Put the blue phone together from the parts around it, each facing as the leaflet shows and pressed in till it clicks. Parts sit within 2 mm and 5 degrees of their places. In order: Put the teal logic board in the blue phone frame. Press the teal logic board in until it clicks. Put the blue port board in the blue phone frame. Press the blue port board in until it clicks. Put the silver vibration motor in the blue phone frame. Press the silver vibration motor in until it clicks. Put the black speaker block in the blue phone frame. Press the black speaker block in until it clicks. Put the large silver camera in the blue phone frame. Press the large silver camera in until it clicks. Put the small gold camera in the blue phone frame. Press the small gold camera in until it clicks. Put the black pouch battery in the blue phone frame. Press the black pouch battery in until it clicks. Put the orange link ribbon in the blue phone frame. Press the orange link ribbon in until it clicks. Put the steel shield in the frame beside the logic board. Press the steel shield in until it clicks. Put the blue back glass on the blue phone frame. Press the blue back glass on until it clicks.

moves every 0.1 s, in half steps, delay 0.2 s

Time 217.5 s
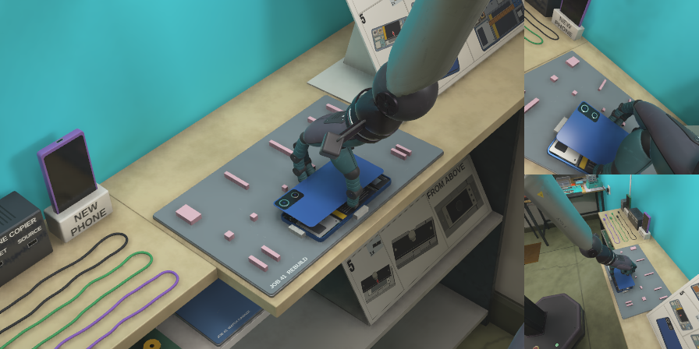C540 R509696478501600501429500570071t515503624i523588625m506589625r490542559l478541553e552562437

hold
hold
R500500498
R500500498498500500500
Rt499505500i500496500
R502502498
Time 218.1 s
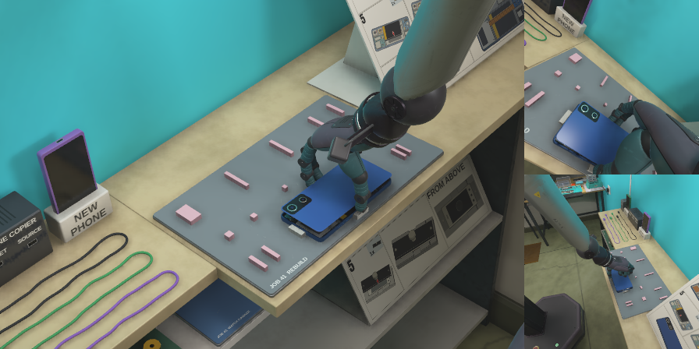C540 R510696478502600501429501570071t515503624i523588625m506589625r490542559l478541553e552562436

hold
hold
Rt501504500i500498500
Rt500501500i500499500m500499500
Rt500499500i500501500m500501500
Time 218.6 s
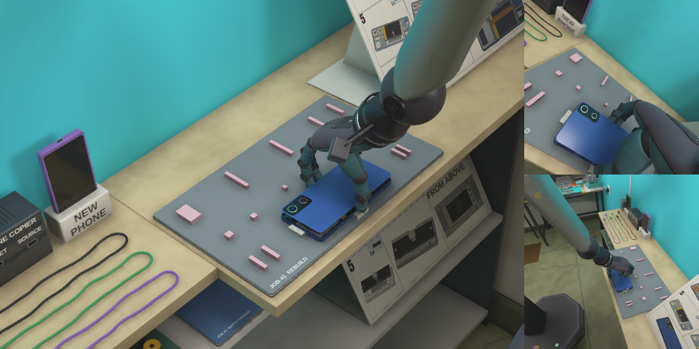C540 R510696478502600501429501570071t514503624i524587625m506589625r490542559l478541553e553562437

Rt500497500i500503500m500503500
Rt500495500i500505500m500505500
hold
Rt500499500i500503500m500504500
Rm500504501
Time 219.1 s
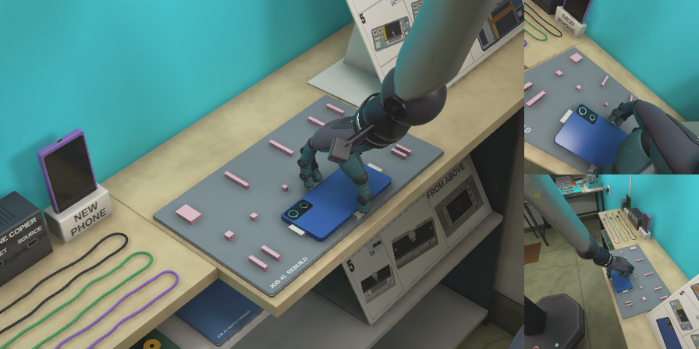C540 R510696477502600501429501570080t514497624i524592625m506592624r490542559l478541553e553563437

Rm500504501
R500498500m500504501
R500494500
R500488500i500502500r500500502l500500501
R502482498t501501500m500499500r500498503l500499503
R508478494498500498500i500501500r500498504l500499504
R511476487496500496500r500498503l501499504
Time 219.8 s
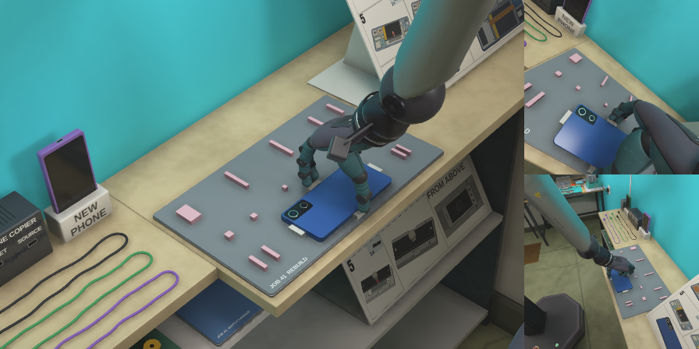C540 R510695478502600500429501570083t514498624i524595625m506596625r490541560l478540555e553561436

R523480479490500491500m500499500r500500502
R532488468485500489500r500500502
R538494466483500487500l500500501
R534496468483500489500r500500502
R523498479
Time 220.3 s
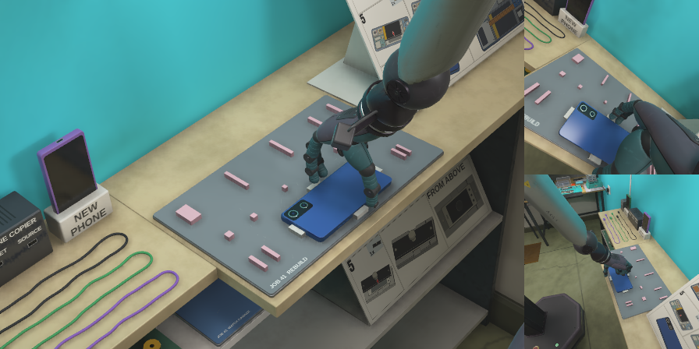C540 R515691473508599493429511570081t515499624i524595625m506595625r490539564l479539559e557556434

R511500489494500496500r500501501
hold
hold
hold
R500502498502500500500
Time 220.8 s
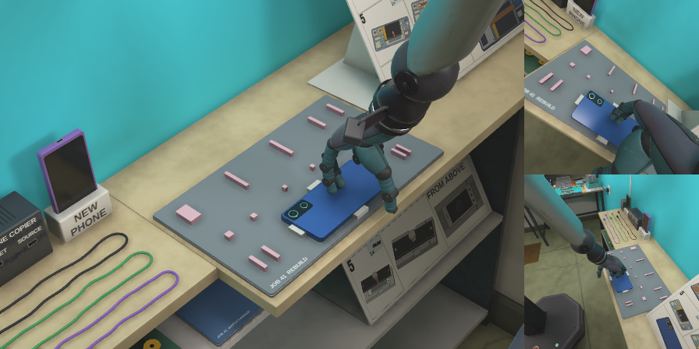C540 R518692470512598488430517569081t515499624i524595625m506595625r490540566l479539559e560556434

R500506498
R500510498
R502512498
R502514500
R502514498
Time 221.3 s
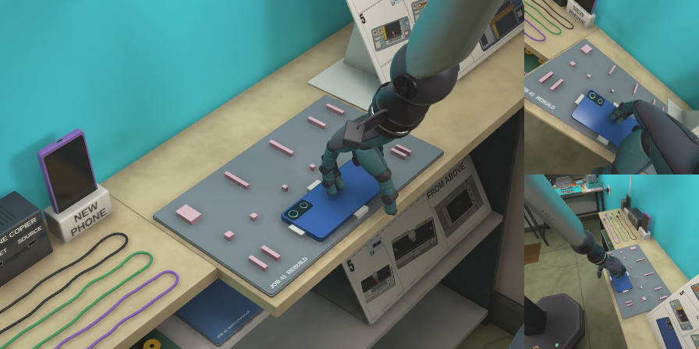C540 R518693470512599488430517569081t515499624i524595625m506595625r490540566l479539559e558557435

R502516498
R502518496
R504522496
R504526496m501504501
hold
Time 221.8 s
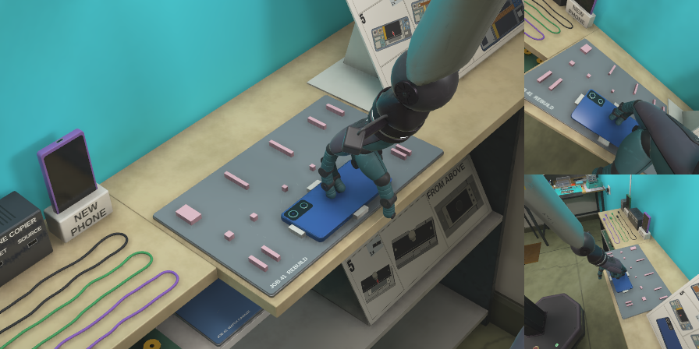C540 R518694471510599490429514569079t515499624i524593625m506591625r490540566l479539559e558558435

Rm501505501
R506514492m501506501
R506502492
R506490494i500502501m500506502
R504482496m500506502
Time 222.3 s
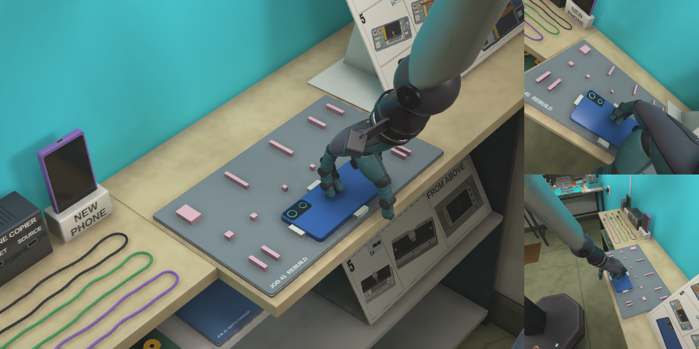C540 R518694471510599491429513570080t515499624i524595625m506593625r491540566l479539559e558558435

R502482496i500499500
Rm500499499
Rm500496499
hold
hold
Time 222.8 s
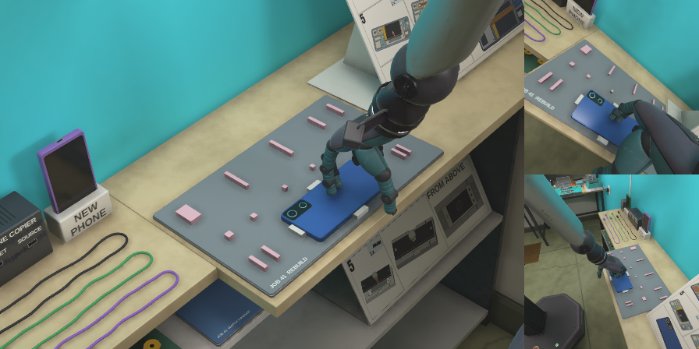C540 R518692470512599488430517569082t515499624i524594625m506596626r490540566l479539559e559556434

R502476500t500495501i500505500m500504500
R502452498
R504428496
R509420490502500502500
R525430475508500508500
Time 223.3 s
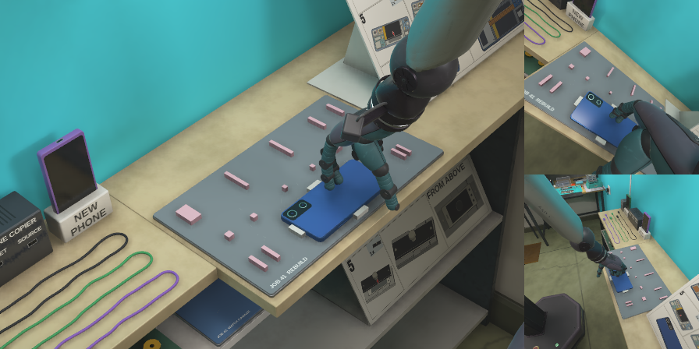C540 R518687470512599489430517569090t515494625i524599625m506599626r490540566l479539559e562551431

R542450460513500513500
R553474449517500517500
R552490451515500517500e523478481
R534498464511500511500e509490490
Re504496498
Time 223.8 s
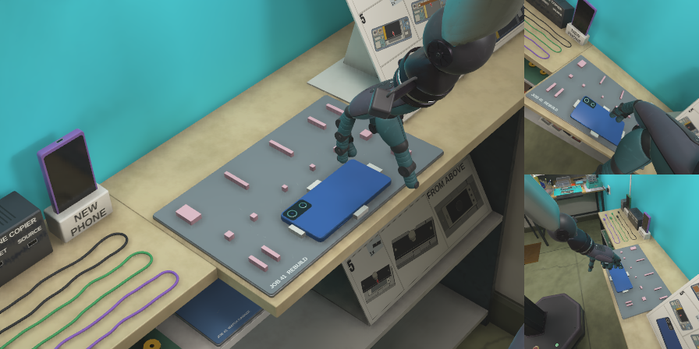C540 R526675462503600498429503570091t515494625i524599625m506599626r490540566l479539559e570541423

R504500494
hold
hold
hold
hold
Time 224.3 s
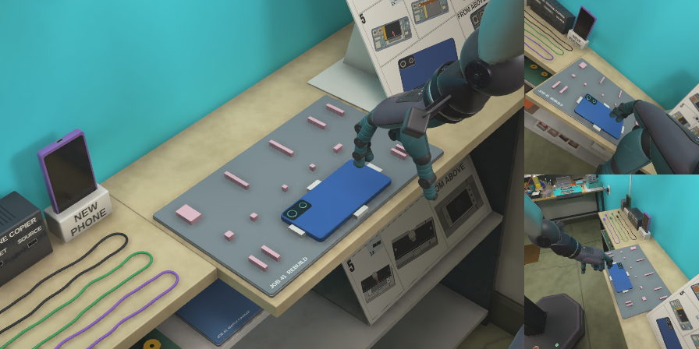C540 R528675460500600500429500570091t515494625i524599625m506599626r490540566l479539559e570540423

hold
R502498500
hold
hold
hold
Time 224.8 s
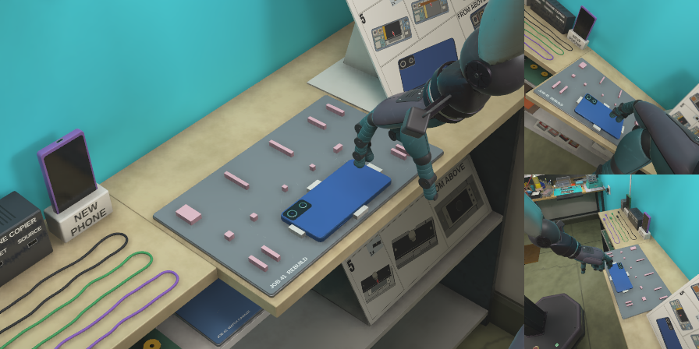C540 R528675461500600500429500570091t515494625i524599625m506599626r490540566l479539559e571540423

hold
hold
hold
hold
hold
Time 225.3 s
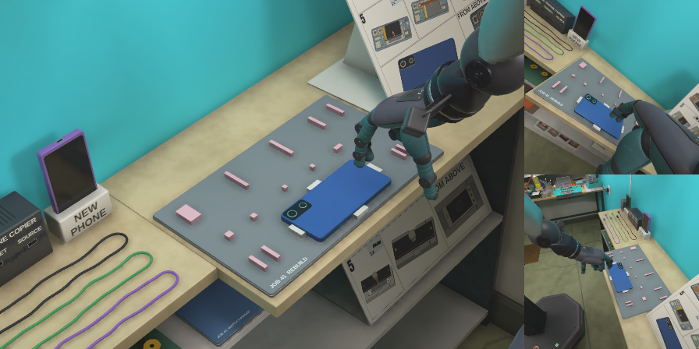C540 R528675461500600500429500570091t515494625i524599625m506599626r490540566l479539559e571540423

done
